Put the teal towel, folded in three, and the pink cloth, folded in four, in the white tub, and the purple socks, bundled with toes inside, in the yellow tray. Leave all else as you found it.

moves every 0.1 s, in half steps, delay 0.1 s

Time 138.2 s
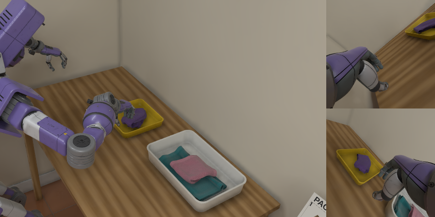C535 R463767607509598515551483584046t515517624i521577625m504577625r487578622e437727504 L368767718516598507410517461041t515481624i521426626m504425625r488425622e284763677

hold
hold
hold
hold
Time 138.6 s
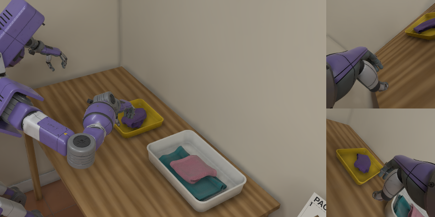C535 R463767607509598515551483584046t515517624i521577625m504577625r487578622e437727504 L368767718516598507410517461041t515481624i521426626m504425625r488425622e284763677

hold
hold
hold
hold
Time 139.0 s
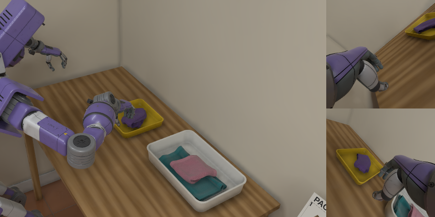C535 R463767607509598515551483584046t515517624i521577625m504577625r487578622e437727504 L368767718516598507410517461041t515481624i521426626m504425625r488425622e284763677

done
